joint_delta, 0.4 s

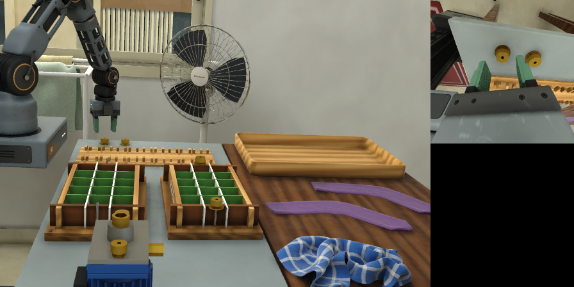R joints -55 34 118 0 28 -57, 286 321 58, 0 0 -100, 93 36 0, 50. Torso joints 502. Base. Camera 534 -1605 563, 8 96 -27, 100 -6 7

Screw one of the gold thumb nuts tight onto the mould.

R500548490500462495470 B500500500
